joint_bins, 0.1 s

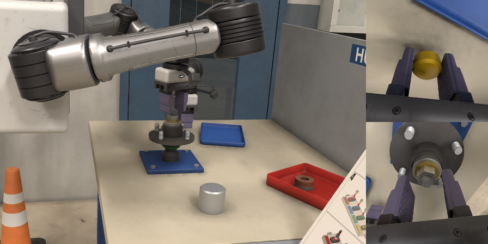R joints 105 14 -99 119 100 -79 166, 356 25 161, 0 0 -100, -89 -45 0, 38. L joints 103 56 -122 114 88 -67 57, 459 297 35, 0 0 -100, 0 -100 0, 33. Torso joints 293. Base. Camera 89 -1163 471, 23 93 -28, 97 -23 6

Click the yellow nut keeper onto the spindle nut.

130 135 131 131 131 125 117 199 136 130 131 131 135 120 128 1 128 128 128 128
